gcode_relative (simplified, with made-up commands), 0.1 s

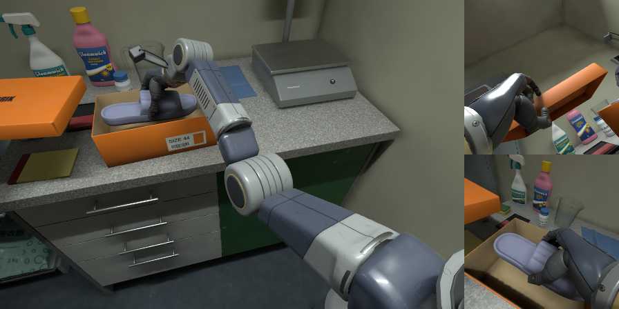R 735 68 119, -2 47 -88, 98 17 7, 73, tips 16 0 125, 21 88 126, 4 88 125, -13 88 122, -28 105 102. L 603 392 194, 93 -36 -12, -8 13 -99, 18, tips 18 -23 108, 17 -67 109, 6 -45 63, -10 -43 56, -22 -42 51. Camera 113 -17 522, 67 -17 -72, -24 -97 0

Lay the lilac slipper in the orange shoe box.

T1 G91 G1 X-0.5 Y0.0 Z-15.3 A0.0 B0.0 C0.0 S58.1
T2 G91 G1 X0.0 Y0.0 Z0.0 A0.0 B0.0 C0.0 S3.5
